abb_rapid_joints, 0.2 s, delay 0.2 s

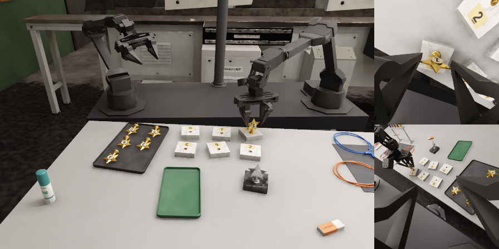R joints 36 -57 139 8 43 176, 248 -312 255, 62 56 -55, 63 -77 -8, 66. L joints 53 34 67 0 79 -111, 368 57 63, 1 -1 -100, 28 -96 1, 49. Camera 1206 -180 526, -87 0 -49, 1 100 0
T_ROB_R: MoveAbsJ [35.5,-57.3,138.5,8.0,42.8,176.0], vmax, fine, tool0;
T_ROB_R: g_MoveTo 66.0;
T_ROB_L: MoveAbsJ [53.3,34.5,66.6,-0.1,78.5,-110.7], vmax, fine, tool0;
T_ROB_L: g_MoveTo 48.7;

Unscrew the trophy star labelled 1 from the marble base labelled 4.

T_ROB_L: MoveAbsJ [53.3,34.4,66.7,-0.2,78.5,-89.4], vmax, fine, tool0;
T_ROB_L: g_MoveTo 38.7;
